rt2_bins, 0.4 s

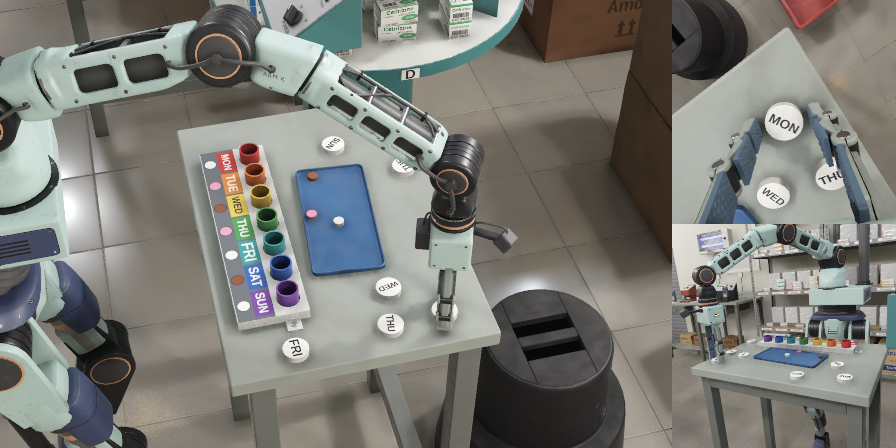R 642 -252 25, -1 -1 -100, -35 -94 1, 53. Camera 226 -1313 1329, 16 69 -71, 97 -24 -1

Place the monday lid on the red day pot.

0 128 128 127 128 128 130 198
